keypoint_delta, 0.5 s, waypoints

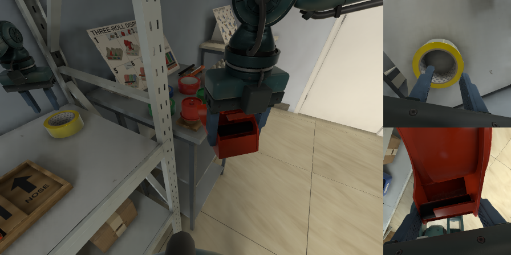R 78 218 239, 0 100 -1, 97 0 23, 75. L -464 310 468, -1 100 0, -95 -1 -32, 43. Base. Head -3 40. Camera 412, 0 64 76, 100 0 0

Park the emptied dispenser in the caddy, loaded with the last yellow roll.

R500500500515499504485499497 L504508506 E500500
